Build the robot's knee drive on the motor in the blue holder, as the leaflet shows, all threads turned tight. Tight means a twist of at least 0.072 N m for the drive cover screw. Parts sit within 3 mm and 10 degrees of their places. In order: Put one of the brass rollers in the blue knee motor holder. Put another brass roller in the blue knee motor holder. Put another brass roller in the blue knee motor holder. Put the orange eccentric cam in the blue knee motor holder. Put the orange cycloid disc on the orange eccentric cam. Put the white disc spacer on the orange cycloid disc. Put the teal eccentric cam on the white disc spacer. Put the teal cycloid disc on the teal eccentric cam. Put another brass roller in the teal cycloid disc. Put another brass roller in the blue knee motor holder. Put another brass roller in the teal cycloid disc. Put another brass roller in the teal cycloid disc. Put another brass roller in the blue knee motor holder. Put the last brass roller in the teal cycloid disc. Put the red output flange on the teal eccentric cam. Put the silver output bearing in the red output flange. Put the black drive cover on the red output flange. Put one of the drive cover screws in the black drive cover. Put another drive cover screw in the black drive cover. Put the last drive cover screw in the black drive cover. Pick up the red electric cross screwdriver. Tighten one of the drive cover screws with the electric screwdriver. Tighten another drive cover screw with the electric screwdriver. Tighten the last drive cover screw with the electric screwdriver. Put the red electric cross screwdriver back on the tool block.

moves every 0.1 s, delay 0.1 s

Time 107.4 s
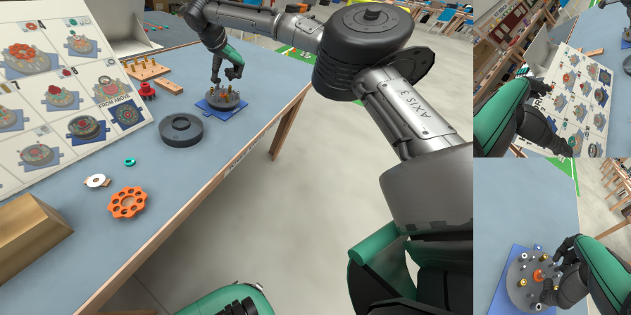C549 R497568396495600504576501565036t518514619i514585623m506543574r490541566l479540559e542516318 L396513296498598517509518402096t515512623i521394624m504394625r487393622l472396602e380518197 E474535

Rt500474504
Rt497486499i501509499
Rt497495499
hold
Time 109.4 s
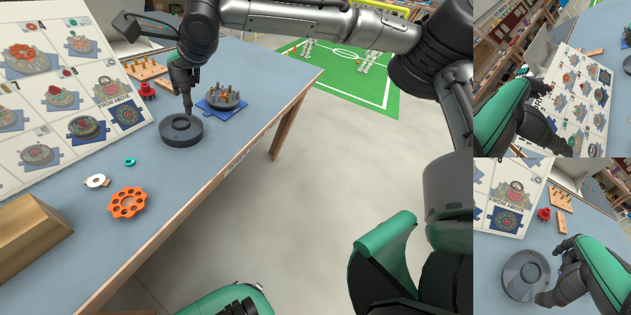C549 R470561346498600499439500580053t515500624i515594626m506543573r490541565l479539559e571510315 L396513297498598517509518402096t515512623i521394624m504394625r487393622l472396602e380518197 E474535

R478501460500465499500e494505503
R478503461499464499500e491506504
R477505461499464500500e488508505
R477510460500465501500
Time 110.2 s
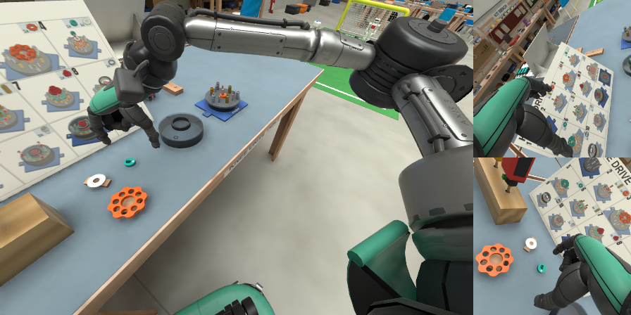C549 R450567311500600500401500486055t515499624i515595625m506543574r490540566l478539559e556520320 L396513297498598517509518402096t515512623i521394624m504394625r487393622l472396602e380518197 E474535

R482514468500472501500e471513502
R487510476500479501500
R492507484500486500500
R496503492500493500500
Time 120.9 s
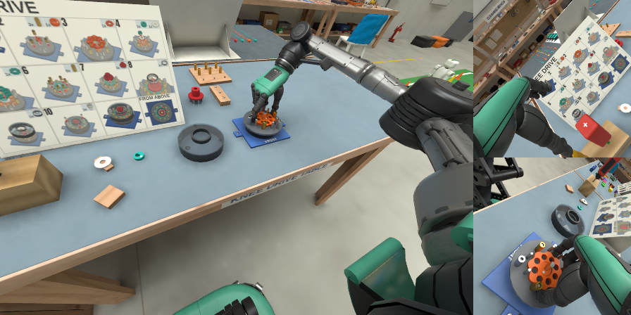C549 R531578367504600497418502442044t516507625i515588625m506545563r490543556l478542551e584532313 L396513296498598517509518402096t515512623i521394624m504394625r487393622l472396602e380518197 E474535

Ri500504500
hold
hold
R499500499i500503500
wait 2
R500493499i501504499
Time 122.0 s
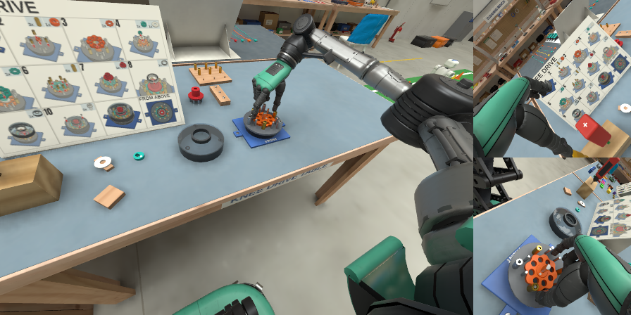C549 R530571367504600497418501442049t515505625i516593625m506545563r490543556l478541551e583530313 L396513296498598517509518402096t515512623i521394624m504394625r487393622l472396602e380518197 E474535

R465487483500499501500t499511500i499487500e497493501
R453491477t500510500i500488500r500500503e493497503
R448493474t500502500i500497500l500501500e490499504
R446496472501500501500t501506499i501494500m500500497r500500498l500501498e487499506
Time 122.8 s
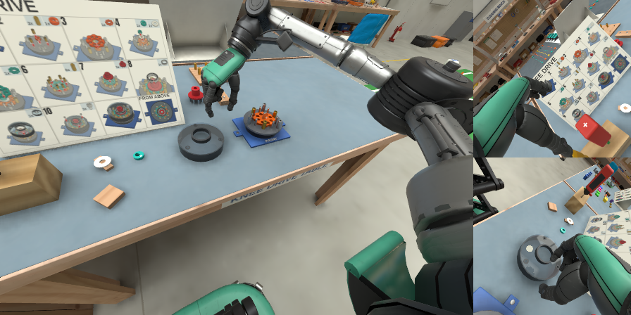C549 R491566347503600498419501442029t515516624i515577625m506544574r490540566l479540559e571527318 L396512296498598517509518402096t515512623i521394624m504394625r487393622l472396602e380517197 E474535

R445500472i500501500e468499507
R445500473500500502500t500498500r500500501e467499505
R445501473e463498504
R445499473501499502500i500501500e461497501
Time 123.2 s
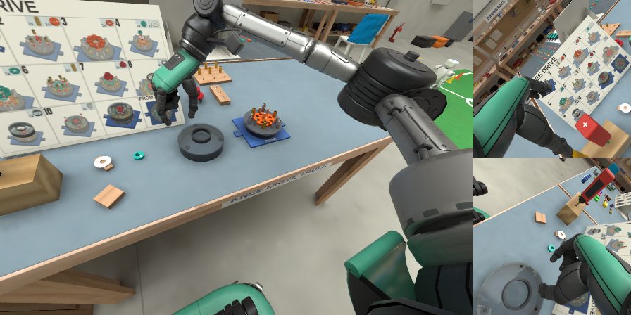C549 R466566335502600498420501441027t515517624i515576625m506543575r490540566l478539559e556526320 L396513296498598517509517402096t515512623i521394624m504394625r487393622l472396602e380517197 E474535

R445501473e458499499
R447509474e459502496
R451519476501500501500e461506494
R457525479e464509493
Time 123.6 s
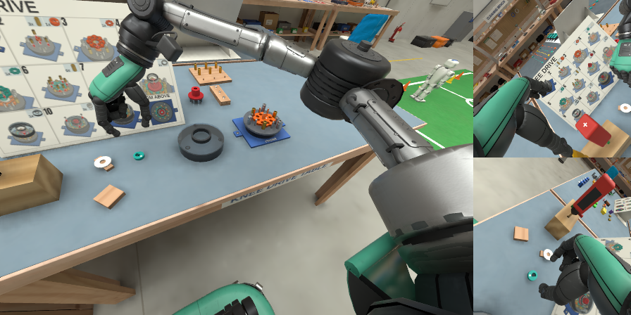C549 R440570323501600499420501440028t515517624i515577625m506544575r490540566l478539559e537527319 L396513297498598517509518402096t515512623i521394624m504394625r487393622l472396602e380518197 E474535

R464527482
R476524489
R488518495501500502500
R497510499
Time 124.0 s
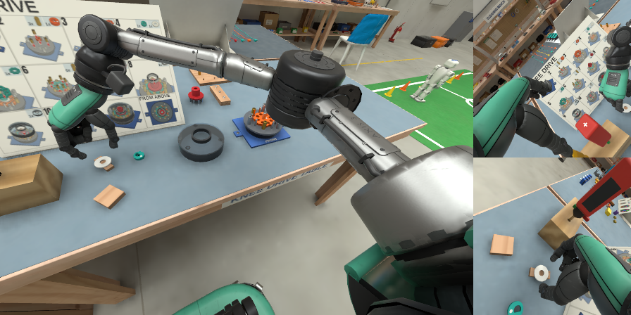C549 R430579317501600499420501440028t515517624i515577625m506544575r490540566l478539559e527531316 L396513296498598517509517402096t515512623i521394624m504394625r487393622l472396602e380517197 E474535

R500503500
R501500500500500500500
hold
R500500500
R501503501
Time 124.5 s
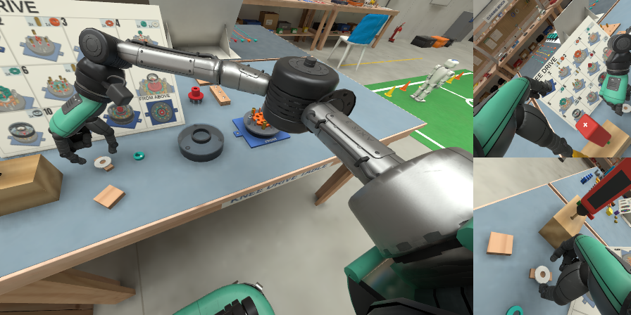C549 R429581317500600500420500439028t515517624i515577625m506544575r490540566l478539559e527532316 L396513296498598517509518402096t515512623i521394624m504394625r487393622l472396602e380518197 E474535

R501506501
R501509500
R500510500
R500510500
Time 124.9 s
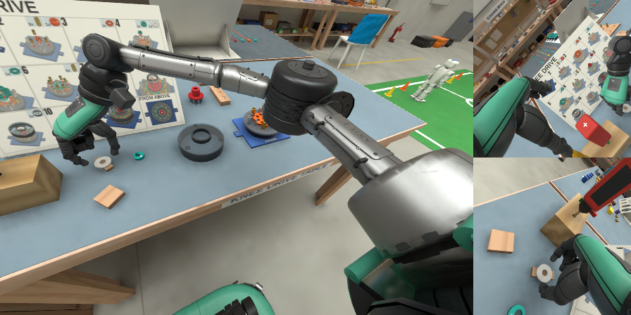C549 R429584317500600500420500439028t515517624i515577625m506544575r490540566l478539559e528534316 L396513296498598517509518402096t515512623i521394624m504394625r487393622l472396602e380518197 E474535

R500509500
hold
R500501500
Rt500502500i500498500
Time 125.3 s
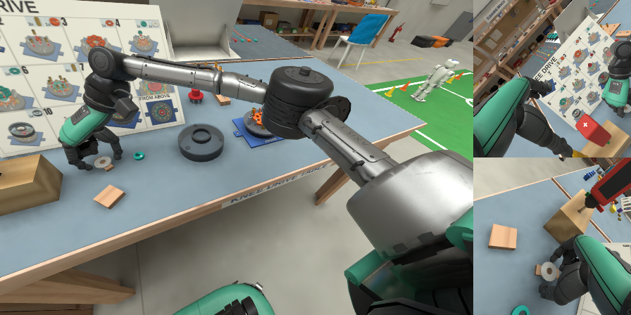C549 R429587317500600500420500440028t515517624i515577625m506544575r490540566l478539559e527535316 L396513296498598517509518402096t515512623i521394624m504394625r487393622l472396602e380518197 E474535

Rt500505500i500496500
Ri500496500
Ri500496500
Rt500503500i500496500
Ri500496500
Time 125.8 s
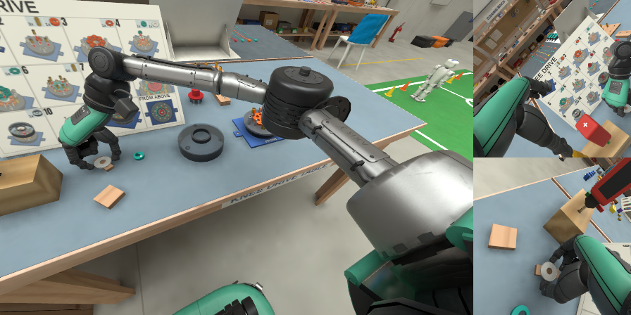C549 R429587317500600500420500439020t515522624i516572625m506543575r490540566l478539559e527535316 L396513296498598517509518402096t515512623i521394624m504394625r487393622l472396602e380518197 E474535

Rt500503500i500496500
Rt500503500i500496500
Ri499496500
Rt500501500i500498500m500500499
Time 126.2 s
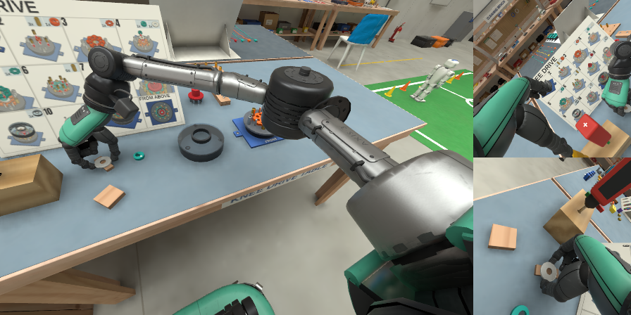C549 R429587317500600500420500439017t515524624i515569626m506543575r490540566l478539559e527535316 L396513296498598517509518402096t515512623i521394624m504394625r487393622l472396602e380518197 E474535

Rt500505499i500494498m500500497r500500498l501501498
Rt500506499r500500497
Rt500508499i501492499m500500497r500500497l501501497
Ri501493499m500500497r500500497
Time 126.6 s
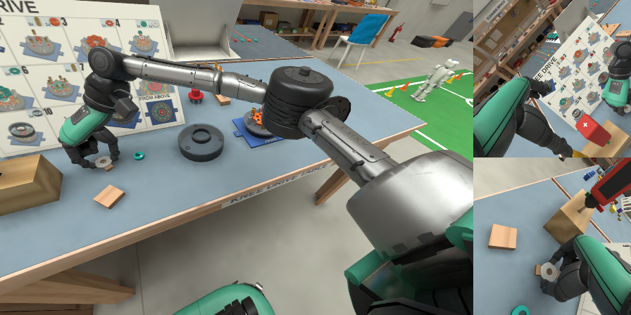C549 R429587317500600500420500439016t515525624i515568625m506544572r490540563l479540557e527535316 L396513296498598517509518402096t515512623i521394624m504394625r487393622l472396602e380518197 E474535

Rm500500497r500500497l500500498
Rm500500497r500500497l500500498
hold
R500499499m500500497r500501498l500501498
R500494499
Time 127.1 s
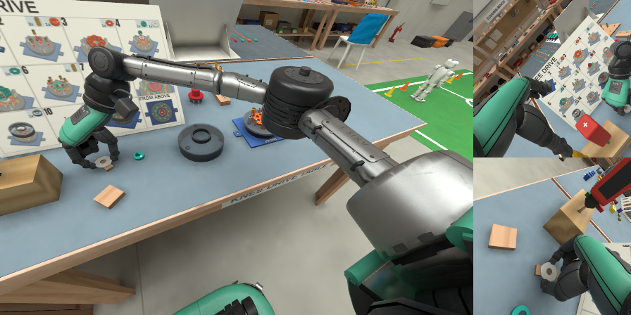C549 R429587317500600500420500439016t515525624i515568625m506544568r490540560l479540554e527535316 L396513296498598517509518402096t515512623i521394624m504394625r487393622l472396602e380518197 E474535

R503488501e503491502
R515482507500503500500m500501498r500501498l500501499e517487506
R529477514500506500500e533487509
R541472519500509500500e545486509
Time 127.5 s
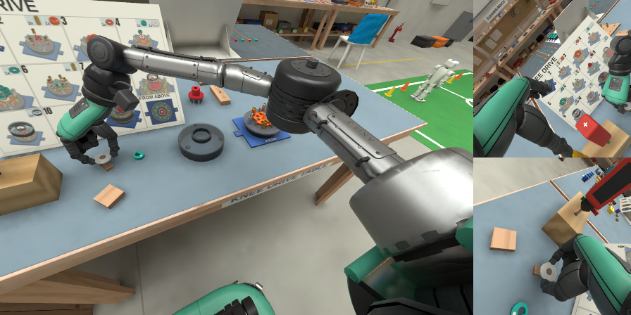C549 R436579320500600500418500443016t515525625i515568625m506544564r490541558l478541552e535530318 L396512296498598518509518402096t515512623i521394624m504394625r487393622l472396602e380517197 E474535

R547470522500510500500e549486507
R549469523499510500500e550487503
R549471523499510499500e546490500
R551479524500510499500e547492496
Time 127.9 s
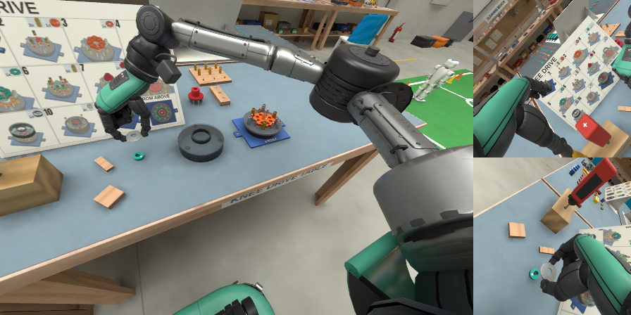C549 R456567330499600500410500456016t515525625i515568625m506545564r490542558l478541552e556525320 L396513296498598517509518402096t515512623i521394624m504394625r487393622l472396602e380518197 E474535

R554489525500511499500e548496493
R556495526499512500500e549499489
R557499527499511499500
R556499527500511499500
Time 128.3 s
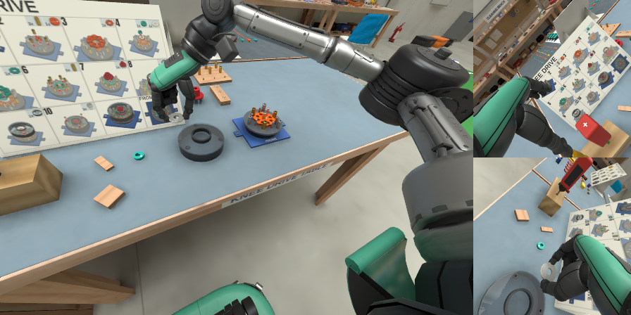C549 R480564341499600500404499472016t515525625i515568625m506545564r490542558l478541552e577524315 L396512296498598517509518402096t515512623i521394624m504394625r487393622l472396602e380518197 E474535

R556500526500512499500
R556502526500512499500e536503481
R556503526500511500500e530501482
R556505526500511500500e528503481
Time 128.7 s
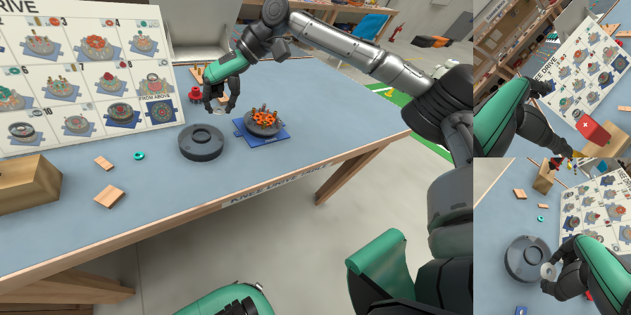C549 R501564351500600500401500488016t515525625i515568625m506545564r490542558l478541552e593526307 L396512296498598517509518402096t515512623i521394624m504394625r487393622l472396602e380517197 E474535

R555506526500511499500e524503482
R551507524499511499500
R544506521500510500500
R529508514500506500500
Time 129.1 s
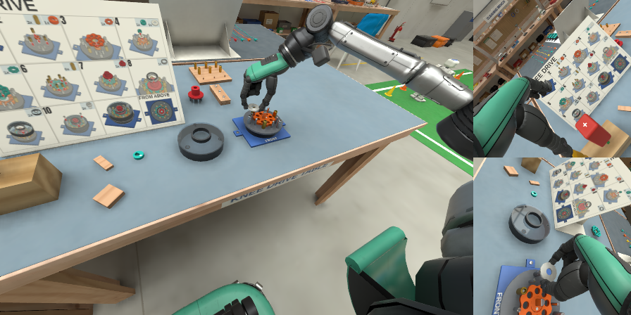C549 R527567363499600500400499506016t515525625i515568625m506545564r490542558l478541552e602527300 L397512296498598517509518402096t515512623i521394624m504394625r487393622l472396602e380517197 E474535

R515510506500503499500
R505507502
hold
hold
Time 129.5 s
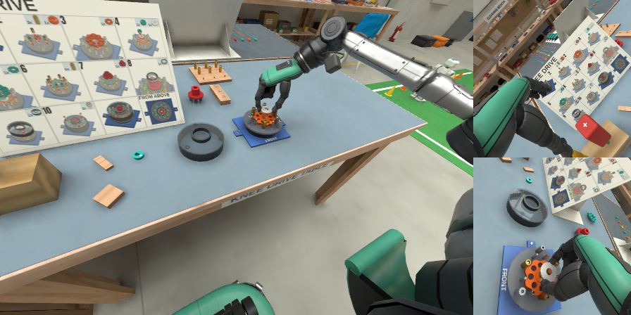C549 R531570365500600500400500509016t515525625i515568625m506545564r490542558l478541552e603528299 L397512296498598517509518402096t515512623i521394624m504394625r487393622l472396602e380517198 E474535

hold
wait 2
R499499500
hold
hold
